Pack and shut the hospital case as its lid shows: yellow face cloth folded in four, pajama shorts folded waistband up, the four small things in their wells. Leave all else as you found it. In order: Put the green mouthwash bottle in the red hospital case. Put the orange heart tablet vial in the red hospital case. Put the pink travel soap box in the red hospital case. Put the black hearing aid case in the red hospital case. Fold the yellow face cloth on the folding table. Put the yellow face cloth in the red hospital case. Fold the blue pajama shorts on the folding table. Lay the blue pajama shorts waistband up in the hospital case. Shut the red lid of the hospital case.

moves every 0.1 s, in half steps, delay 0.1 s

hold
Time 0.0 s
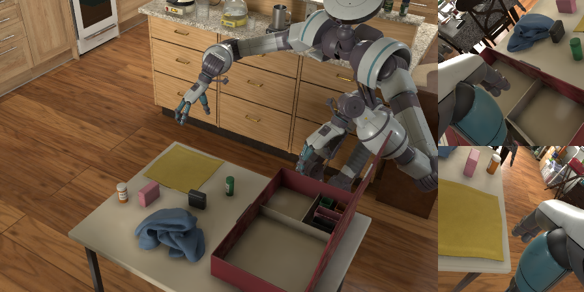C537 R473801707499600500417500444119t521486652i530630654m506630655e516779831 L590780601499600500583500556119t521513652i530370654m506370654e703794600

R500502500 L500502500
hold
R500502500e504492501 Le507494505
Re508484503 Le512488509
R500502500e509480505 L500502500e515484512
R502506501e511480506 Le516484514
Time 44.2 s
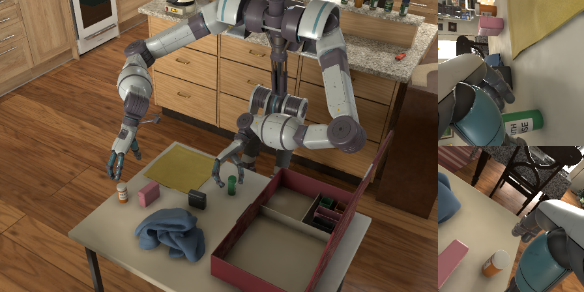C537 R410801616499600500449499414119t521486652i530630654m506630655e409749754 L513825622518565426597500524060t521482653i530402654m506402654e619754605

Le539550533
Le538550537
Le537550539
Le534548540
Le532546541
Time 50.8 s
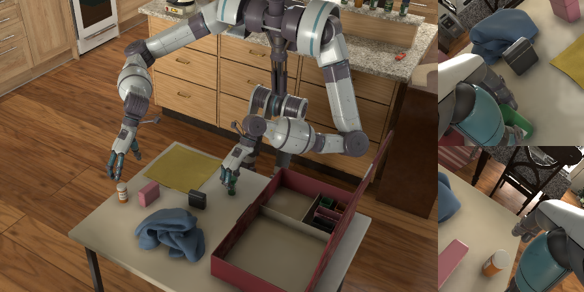C537 R410801616499600500449500414119t521486652i530630654m506630655e409749754 L514822620500600499559501581025t522465653i530419655m505419655e640800656

Lt501488497i500508498m501505498
L500496500
L500492500t501487497i499508498
L500488500
L500486500i499509498
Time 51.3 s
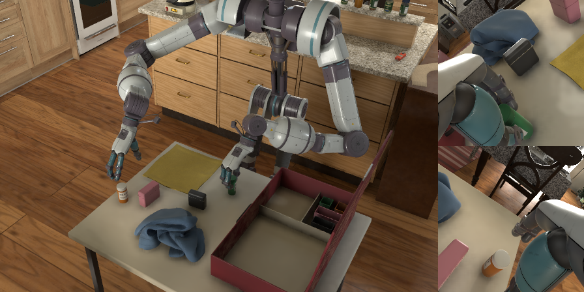C537 R410801616499600500449500414119t521486652i530630654m506630655e409749754 L514821620500600499559501581025t522465653i530419654m506419654e640799656

L502484501t501486497m500505499
L502482501m500506498
L500486500t501484496i500510497
L500490500
L500494500
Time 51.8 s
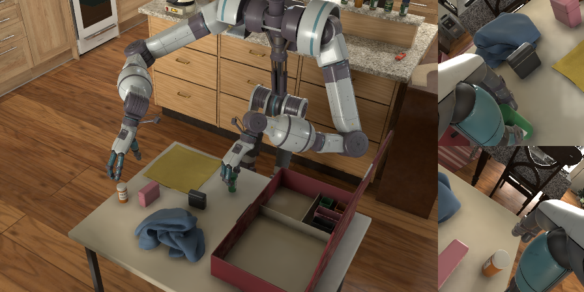C537 R410801616499600500449500414119t521486652i530630654m506630655e409749754 L514817620500600499559501581024t522464653i530420654m506419654e639799655

hold
hold
hold
L503486499e500494489
L505468498e498490482
L508446496
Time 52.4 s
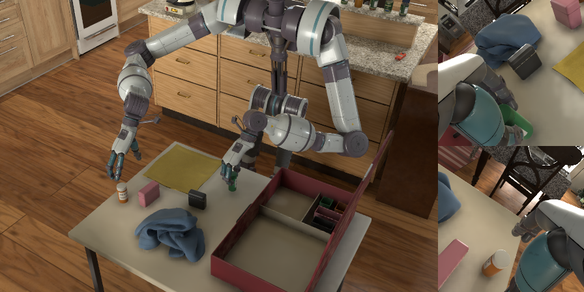C537 R410801616499600500449500414119t521486652i530630654m506630655e409750754 L514814619500600499559501581024t522464653i530420654m506419654e639798653

L510432497
L512424496
L517426495
L528436493503496499500
L540446489503490499500
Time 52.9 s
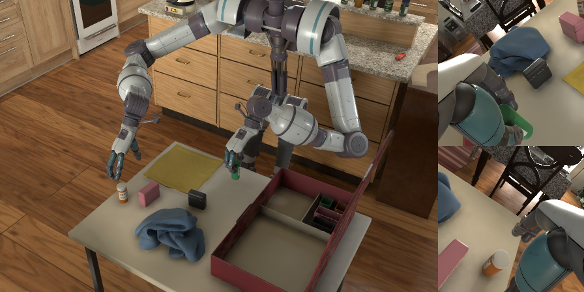C537 R410801616500600500449500414119t521486652i530630654m506630655e409749754 L518797618500600499559501581024t522464653i530420654m506419654e637795647

L550462486500482500500
L556478486500476500500e527492501
L563490484501472498500
L568496482501472498500
L570498483500472500500
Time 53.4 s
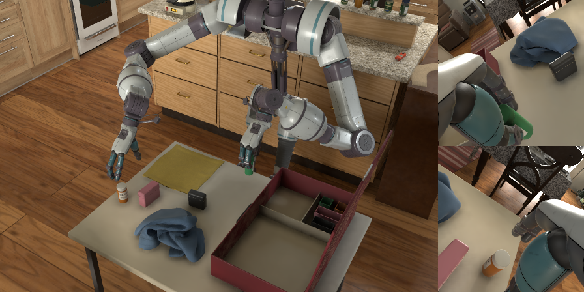C537 R410801616500600500449500414119t521486652i530630654m506630655e409750754 L533791615499600500541500591024t522464653i530420654m506419654e645793648

L571500481498472499500
L573500481499472497500
L572500483501474498500
L571500481501474498500e546486519
L571500481499472497500e544486518
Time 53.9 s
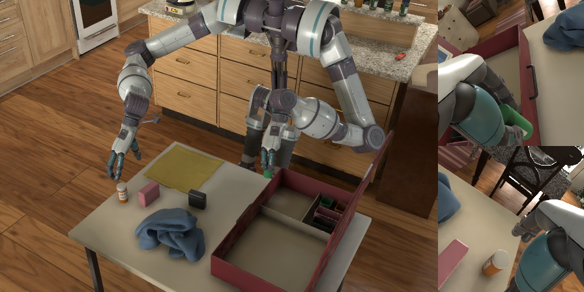C537 R410801616500600500449500414119t521486652i530630654m506630655e409750754 L552791610499600500518500598024t522464653i530420654m506419654e657791654

L571500481499472497500e542488519
L572502483501472498500e541490523
L573500481501472498500e539490522
L573498481501472498500e539490522
L571500481500472500500
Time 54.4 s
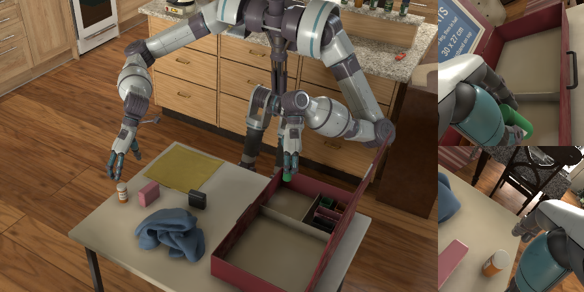C537 R410801616500600500449500414119t521486652i530630654m506630655e409749754 L570791605499600501493499600024t522464653i530420654m506419654e668788660

L571500481498472499500
L571500481499472497500
L570500483499472497500
L566504483501472498500
L564510483501474498500e525492524
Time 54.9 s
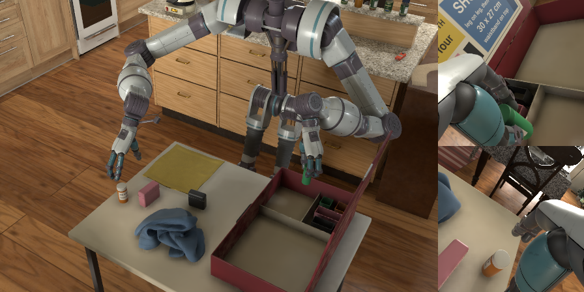C537 R410801616500600500449500414119t521486652i530630654m506630655e409749754 L588791601499600500468499595024t522464653i530420654m506419654e675787668

L562518482501480498500e532488529
L562526480499486497500e538486537
L558540480498490499500e537488545
L554546481498492499500
L541542485
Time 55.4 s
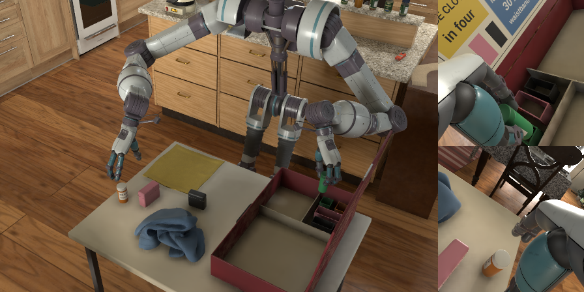C537 R410801616500600500449500414119t521486652i530630654m506630655e409750754 L604799596499600501456499590024t522464653i530420654m506419654e684784678

L529530489500496500500
L515516495
hold
L500500500
hold
hold
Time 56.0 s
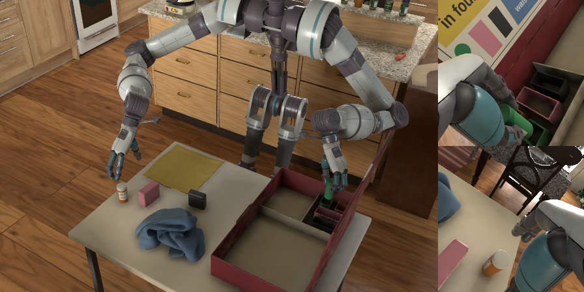C537 R410801616499600500449500414119t521486652i530630654m506630655e409749754 L608803594499600501455499589024t522464653i530420654m506419654e686784682

L497508501t502484496m500506498
L496516501
L496520501
L496518501
hold
L498504499
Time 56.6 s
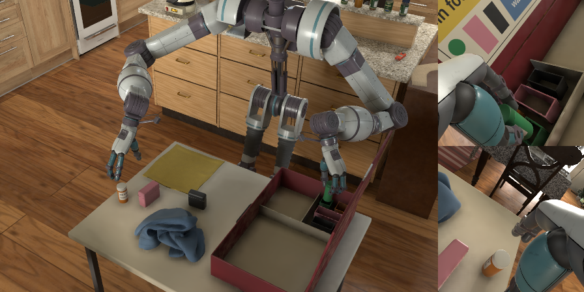C537 R410801616499600500449500414119t521486652i530630654m506630655e409750754 L607807594499600501455499589024t522465653i530420654m505420654e685785683

hold
L500500500
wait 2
L500502500
L500506500
L500510500
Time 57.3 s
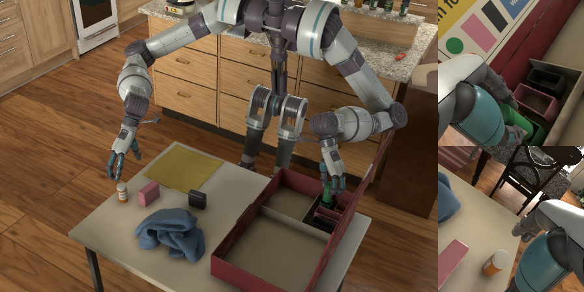C537 R410801616499600500449500414119t521486652i530630654m506630655e409749754 L607808594499600501455499589024t522465653i530420654m505420654e685785684

L500512500
L500512500
L499510502
L499510502
L500512500
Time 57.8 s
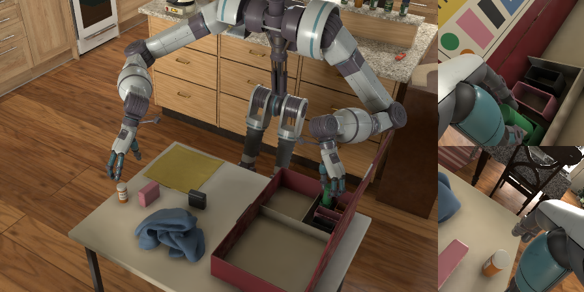C537 R410801616499600500449500414119t521486652i530630654m506630655e409749754 L606811594499600501455499589024t522465653i530420654m505420654e685786685

L500512500
L500510500e504496499
L500510500
L501510498
L500510500
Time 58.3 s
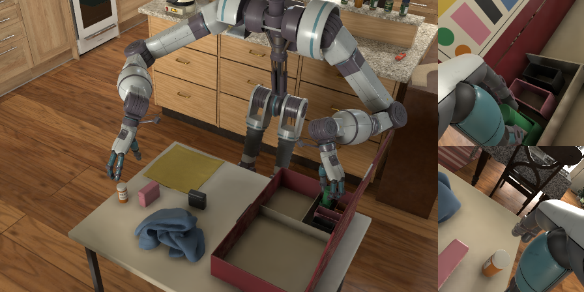C537 R410801616499600500449500414119t521486652i530630654m506630655e409750754 L607814594499600501455499589024t522465653i530420654m505420654e686785686

L500510500
L500512500
L500512500
L500510500
L500510500
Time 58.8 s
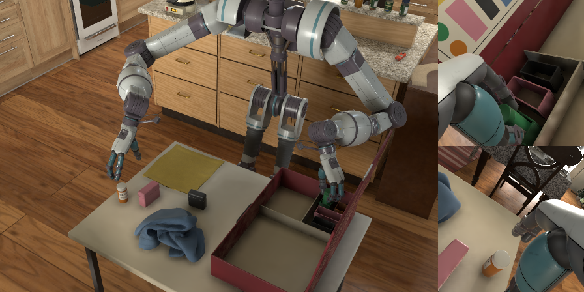C537 R410801616499600500449500414119t521486652i530630654m506630655e409750754 L607817594499600501455499589024t522465653i530420654m505420654e685786687

L500510500
L499512502
L500510500
L500510500
L500508500
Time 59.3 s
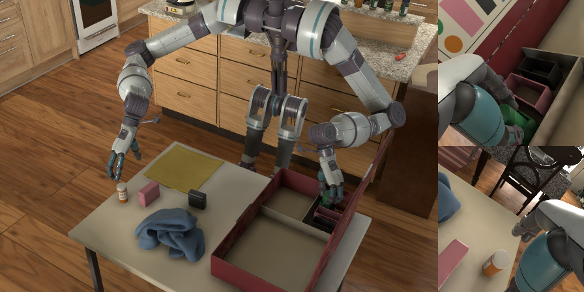C537 R410801616499600500449500414119t521486652i530630654m506630655e409750754 L606820594499600501455499589024t522465653i530420654m505420654e685786688

hold
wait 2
Lt501492498i500505499m500503499
Lt501500500i500501500m500501500
Lt500501500i500499500m500499500
hold
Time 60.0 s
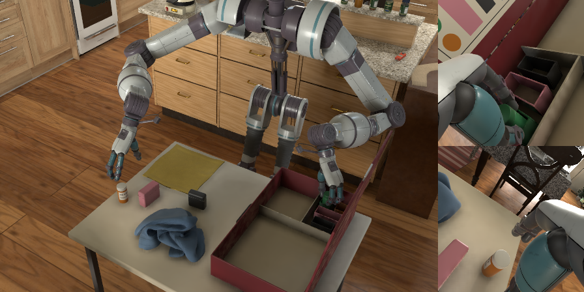C537 R410801616499600500449500414119t521486652i530630654m506630655e409750754 L606820594499600501455499589026t523466653i530419655m505419654e685787688

Lt499500500i500499500m500498500
Li500499500
Lt500504500i500495500m500495500
Lt500506500i500492500m500494500
Lt500505500i500495500
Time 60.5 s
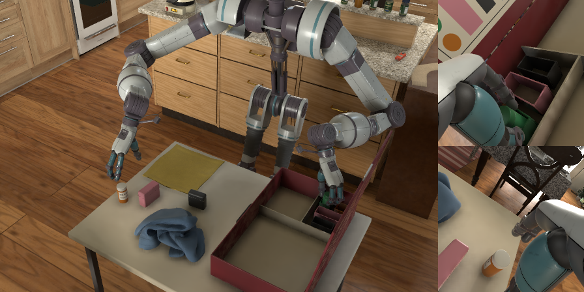C537 R410801616499600500449500414119t521486652i530630654m506630655e409750754 L606820594499600501455499589034t522469654i530415655m505415654e685787688

Lt500502500
hold
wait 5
L500490500
L500480500
L501466498
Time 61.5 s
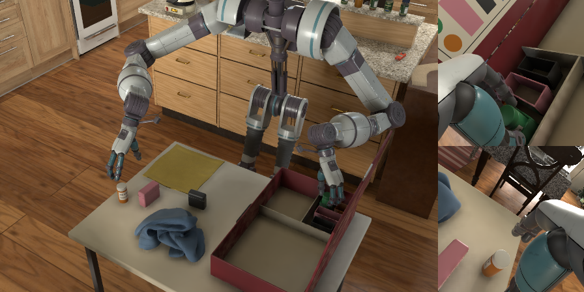C537 R410801616499600500449500414119t521486652i530630654m506630655e409750754 L606818594499600500455499589041t522473654i530411655m505411655e685786688

L499456497e502492477
L496452499e501490473
L496452499
L496452499
L496452499
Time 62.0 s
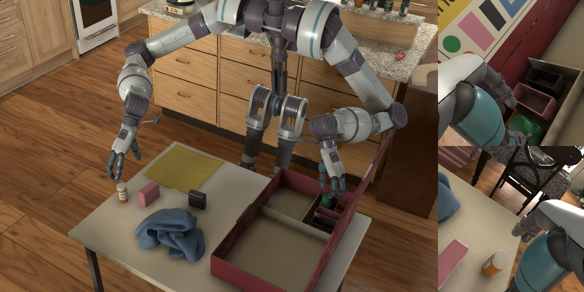C537 R410801616499600500449500414119t521486652i530630654m506630655e409749754 L606807594499600500455499589041t522472654i530411655m505411655e685785682

L496460499
L498472499
L498486499
hold
hold
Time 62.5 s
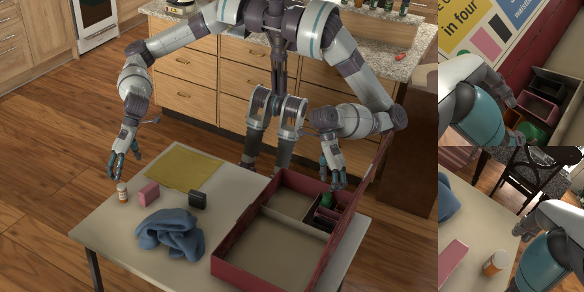C537 R410801616499600500449500414119t521486652i530630654m506630655e409750754 L605800594499600501455499589041t522472654i530411655m505411655e684785679

R498498512 L482498502499506497500t500501500i500499500m501499500
R498496525 L463494504499514497500t500504500i500496500m501496500
R496494541 L437488505501524496500t500508500i500492500m500492500e484496456
R494492551 L421486506501530496500t500510500i500490500m500490500e475498444
R492490559 L411484506499532496500t500510500i500491500m500491500e466500441
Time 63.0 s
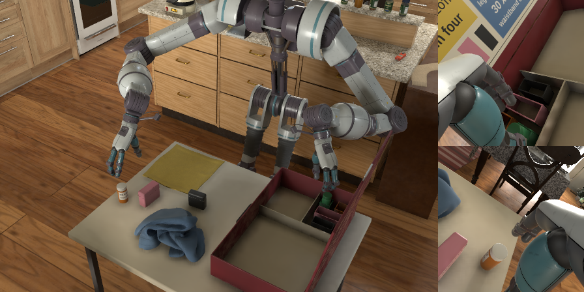C537 R409800623499600499448499414119t521486652i530630654m506630655e407747761 L594798595502600500469500595056t522480654i530404655m506403655e680784671

R494496559 L410486508501532496500e458506445
R492488557 L411482506501534498500e454506445
R494494559 L413486507501534498500m500499500e452508449
R498496559 L411486506501534496500e448508449
R499488557 L411482506501532498500e444506450
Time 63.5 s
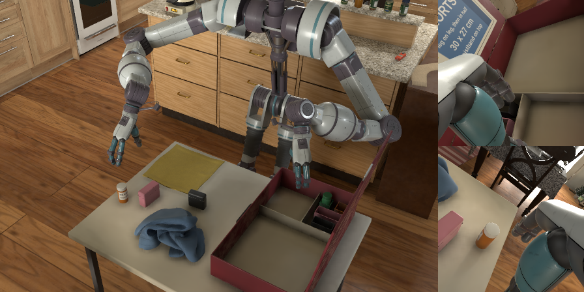C537 R407798638499600500449499414119t521486652i530630654m506630655e405741776 L571794596507600499498501600067t521486654i530398655m506398655e668786656

R502496558 L410488508501532498500
R505504557 L411496511501532496500
R504498548 L410492508499530496500
R507502541 L407494509499528497500
R506504532 L405500510497524497500
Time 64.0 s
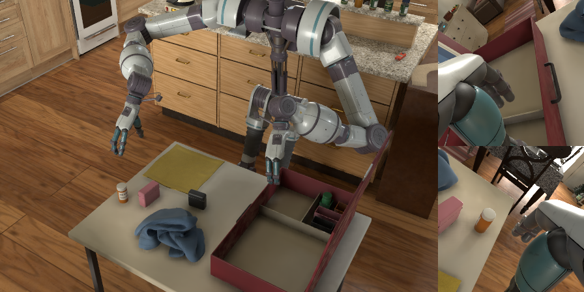C537 R408798652499600500449499414119t521486652i530630654m506630655e405735789 L548792598510599496525501597068t521486654i530398655m506398655e652788645

R505502527 L404502512495522496500
R506502524 L404504514495520496500e423508472
R506502524 L404506514495520496500
R506502524 L404508512495520496500
R508504524 L404508512495520496500
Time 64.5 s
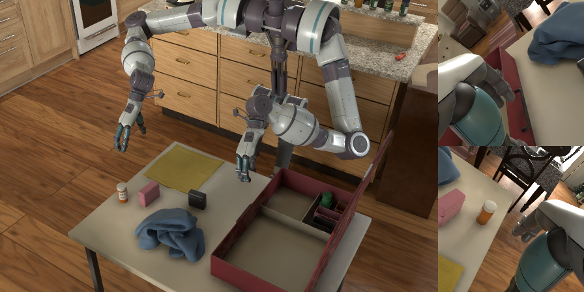C537 R410798658499600500449499414119t521486652i530630654m506630655e405731795 L524793601514599490542503591068t521486654i530398655m506398655e631791638

R509504522 L404508514495520496500
R509504522 L405506515495520496500
R509506522 L405508515495520496500e430494483
R508504524 L404508512494520498500
R511504523 L404508512495522496500
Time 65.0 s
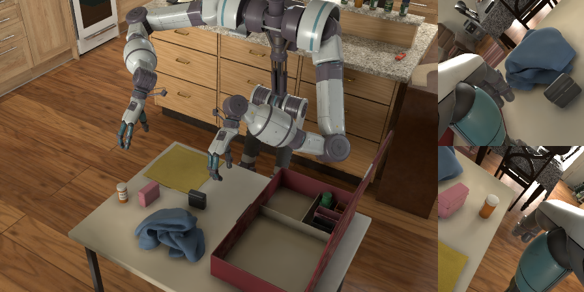C537 R412799664499600500449499414119t521486652i530630654m506630655e405728800 L499795604516597483558505582068t521486654i530398655m506398655e611790634

R511506523 L405508515495522496500
R511506523 L405506515493520495500
R511506523 L404508514495520496500
R513508524 L404508512495520496500e432484493
R513508524 L404508512494520498500e434482493
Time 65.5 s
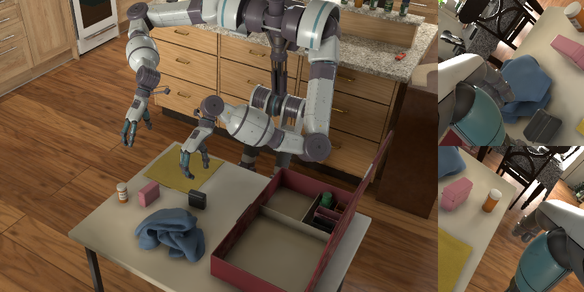C537 R415801670499600500449499414119t521486652i530630654m506630655e406724804 L474797608518595475572505570068t521486654i530398655m506398655e591787632

R511506523 L406508513494520498500
R512506521 L406510513495520496500
R512506521 L406508513495522496500
R513506524 L405508515495522496500
R513506524501502498500 L406508513495520496500e433474503
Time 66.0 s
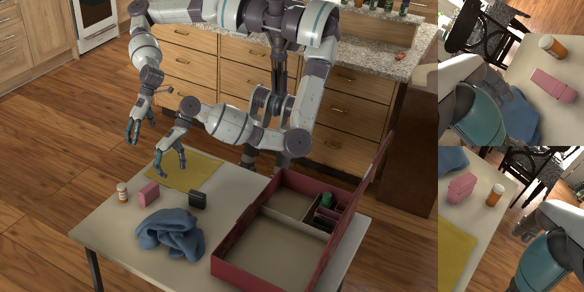C537 R418803676499600500449499414119t521486652i530630654m506630655e407721808 L450799611517593467583504555068t521486654i530398655m506398655e573782633

R513506524 L406508513494520498500e433472503
R511506523 L404508512494520498500e432472507
R511508523 L406510513495522496500e432472512
R512506521 L406508513495522496500e431468514
R513506524 L405508515495520496500e431452503
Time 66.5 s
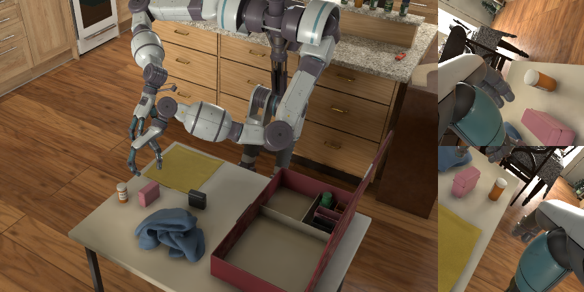C537 R421804681500600500448500415119t521486652i530630654m506630655e408717812 L425800614515590460592502539068t521486654i530398655m506398655e554774635

R513506524 L404508514496520499500e432426482
R511506523 L409508512496520499500e434408472
R510506519 L425506507496518499500e444416478
R508506513 L447506504499512497500e457438489
R504502506 L471502502e479468494
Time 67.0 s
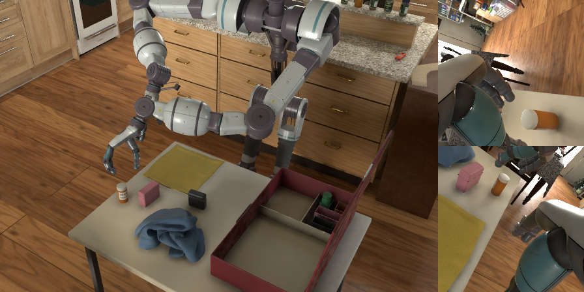C537 R424806687500600500448500415119t521486652i530630654m506630655e408713815 L405802616512588453597500525068t522486654i530398655m506398655e537755631

L491500501501502503500e495488496
L500500500501502503500e505500498
hold
hold
hold
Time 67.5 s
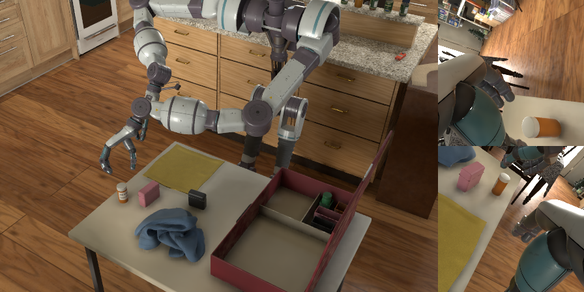C537 R424806687500600500448500415119t521486652i530630654m506630655e408713815 L403802616511588454597500524068t522486654i530398655m506398655e537753631

hold
L499510497e499496497
L499522491e499492496
L498536487e499486491
L498544482e497482490
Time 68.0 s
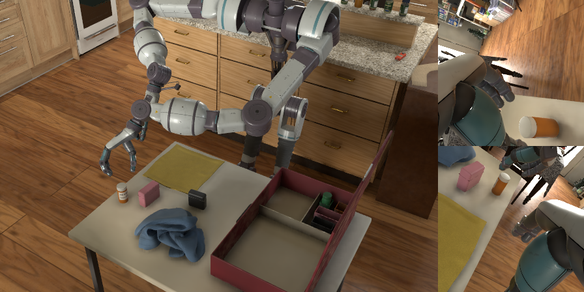C537 R424806687500600500448500415119t521486652i530630654m506630655e408713815 L403806615511588454597500524068t522486654i530398655m506398655e536752630

L499550480e496482492
L499550480e496494501
L500550481
L502550484
L504538484
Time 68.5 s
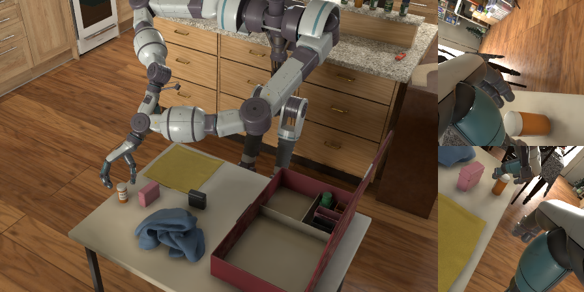C537 R424806687500600500448500415119t521486652i530630654m506630655e408713815 L403819610511588454597500524068t522486654i530398655m506398655e536751631

L502526488
L502514494
L500506500
hold
hold
L501502498t500496500i500503500m500504500
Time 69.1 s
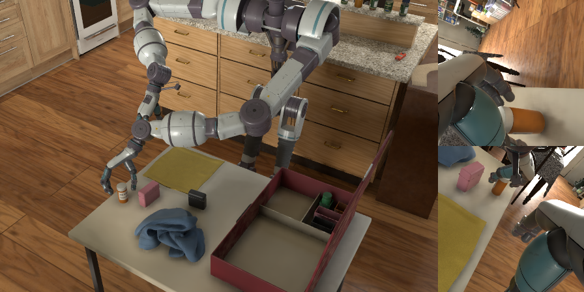C537 R424806687500600500448500415119t521486652i530630654m506630655e408713815 L403823609511588454597500524068t522486654i530398655m506398655e536753632

Lt500495500i500505500m500505500
L501502498t500495500m500505500
Lt500496500i500505500m500505500
Lt500496500i500505500m500505500
Lt500496500i500505500m500505500
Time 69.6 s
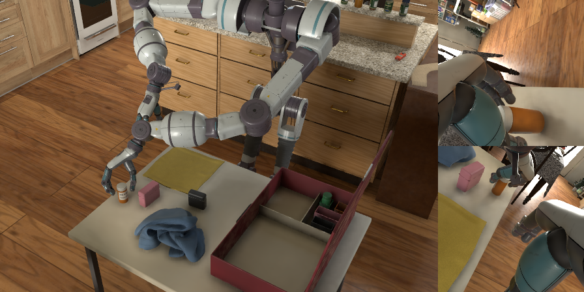C537 R424806687500600500448500415119t521486652i530630654m506630655e408713815 L403823608511588454597500524054t522480654i530406655m506406655e536753632

Lt500496500i500506500m500505500
Lt500496500i500505500m500505500
Lt500495500i500506500m500505500
Lt499495500i500506500m500505500
Lt499495500i500506500m500505500
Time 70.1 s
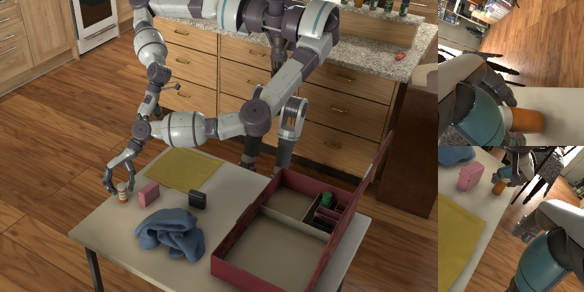C537 R424806687500600500448500415119t521486652i530630654m506630655e408713815 L403823608511588454597500524038t522473654i530414655m506414655e536753632

Lt500495500i500506500m500505500
Lt500500499i500500499m500505500
Li500500499m500505500
Lt501494499i500505499m500501499
Lt501486498i499509499m500501499
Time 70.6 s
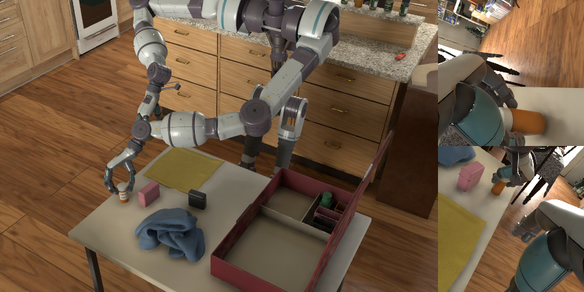C537 R424806687500600500448500415119t521486652i530630654m506630655e408713815 L403823608511588454597500524035t521473653i530417654m506420655e536753632

Lt501484497i499510498m500502498
hold
Lm500504499
Li500511498
Lt501486498m500504499
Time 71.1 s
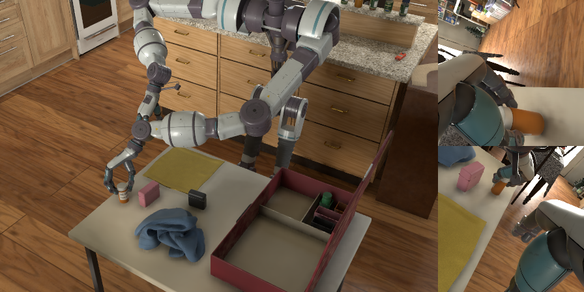C537 R424806687500600500448500415119t521486652i530630654m506630655e408713815 L403823608511588454597500524032t521471653i530417655m506419654e536753632

Lt501485497i500511497
hold
L500498500i500511497
L500494500t502484497
L498488499i499512497m500505498
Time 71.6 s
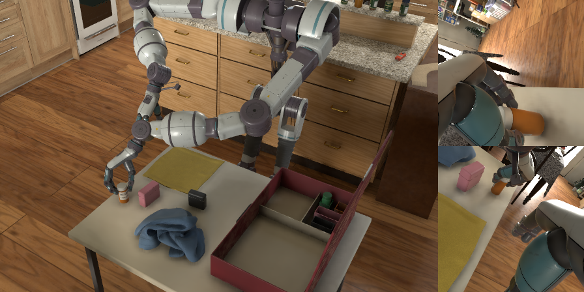C537 R424806687500600500448500415119t521486652i530630654m506630655e408713815 L403822608511588454597500524032t521471653i531417655m506419655e536753632

L500484500
L500484500t502483496
L500484500
L499486502i500513496
L499490502t501482496
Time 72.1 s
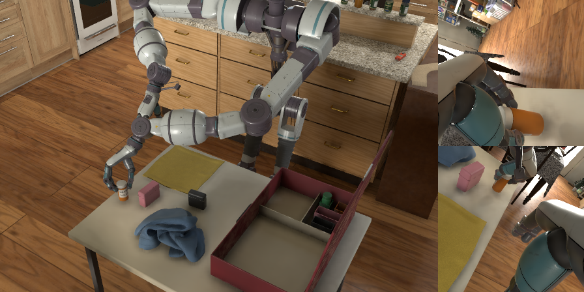C537 R424806687500600500448500415119t521486652i530630654m506630655e408713815 L403819608511588454597500523032t521471653i530417655m505419654e536752630

L500496500
hold
hold
hold
L506484500
L513466500e514484478
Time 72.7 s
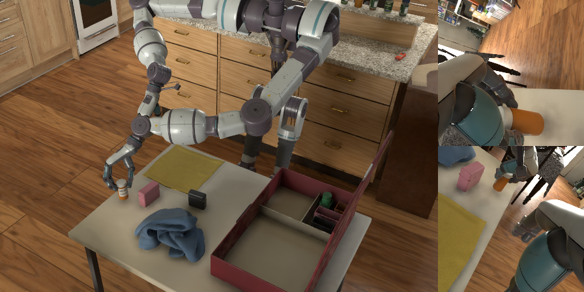C537 R424806687500600500448500415119t521486652i530630654m506630655e408713815 L403817609511588454597500523032t520471653i530417655m505419654e537751630

L522442499e520466463
L530432500e526458456
L538428501e533464455
L546434502e539474457
L558446499503494499500e547484459
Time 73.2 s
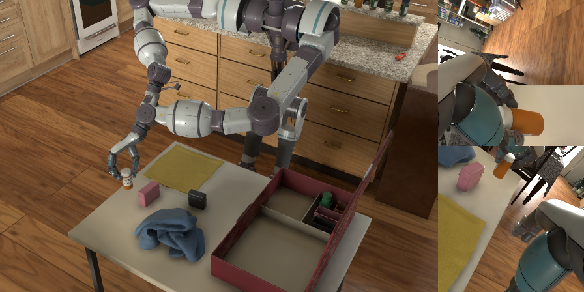C537 R424806687500600500448500415119t521486652i530630654m506630655e408713815 L412801609510588453597501523032t520471653i530417655m505419654e545743619

L567456497503488499500
L576472495501484498500
L580486495501484498500
L582494496501484498500
L583496494501484498500e556504475
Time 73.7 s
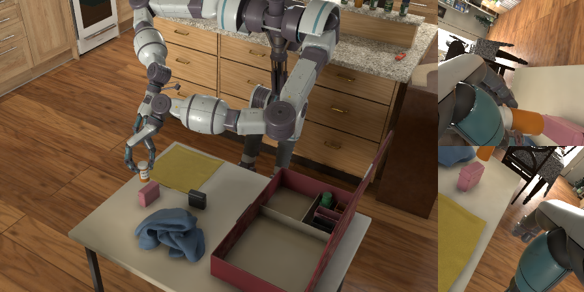C537 R424806687500600500448500415119t521486652i530630654m506630655e408713815 L431794608515588456594501534032t520471653i530417655m505419654e559744611

L582496496501484498500e555502477
L583494494501484498500e554504479
L582496496501482498500e555508482
L582496496501482498500e555506484
L582496496499484497500e554506485
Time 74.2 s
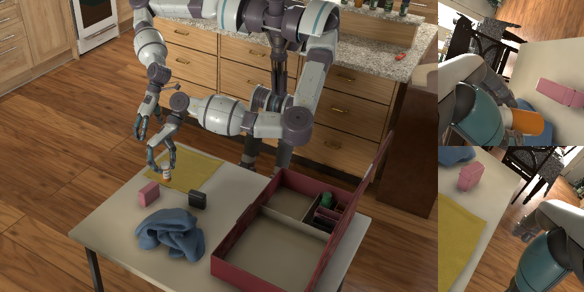C537 R424806687500600500448500415119t521486652i530630654m506630655e408713815 L452793607521589459588501547032t520471653i530417655m505419654e574745606

L583496494499484497500e556506486
L583498494501484498500e558506487
L583496494501484498500e555488482
L582496496501484498500e555484484
L582496496501484498500e556490486
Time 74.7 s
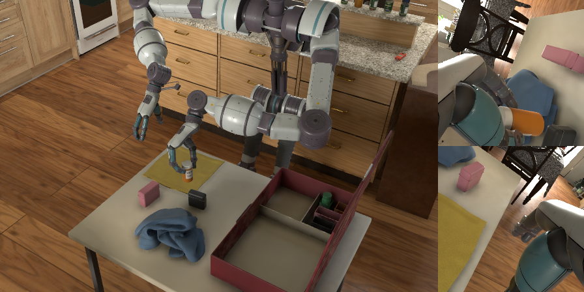C537 R424806687500600500448500415119t521486652i530630654m506630655e408713815 L473792606527588461581501558032t520471653i530417655m505419654e589744602

L582498496501484498500e558500491
L585498494501484498500e560502494
L583494494501484498500e559500496
L583494494501484498500t503482496i499514496e558500498
L582496496501484498500e559500500
